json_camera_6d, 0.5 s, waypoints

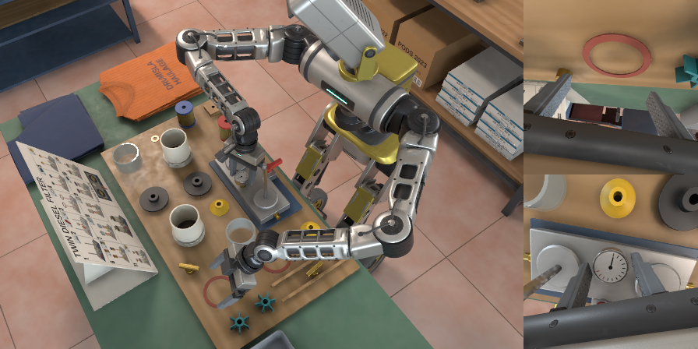R -57 5 1417, -8 69 72, -84 -44 33, 53. L -113 287 1262, -61 57 56, 23 80 -56, 101. Base. Camera 1262, -2 -57 -82
{"right": {"position": [-0.057, 0.005, 1.417], "rotation": [-0.544, 0.575, -0.611, -0.835, -0.441, 0.329], "gripper": 0.053}, "left": {"position": [-0.113, 0.287, 1.262], "rotation": [0.759, 0.208, 0.617, 0.235, 0.796, -0.558], "gripper": 0.101}, "base": [0.000, 0.000, 0.000]}

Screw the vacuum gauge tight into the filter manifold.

{"right": {"position": [-0.059, 0.005, 1.417], "rotation": [0.181, 0.685, -0.706, -0.982, 0.169, -0.087], "gripper": 0.034}, "left": {"position": [-0.113, 0.287, 1.262], "rotation": [0.759, 0.208, 0.617, 0.235, 0.796, -0.558], "gripper": 0.101}, "base": [0.000, 0.000, 0.000]}
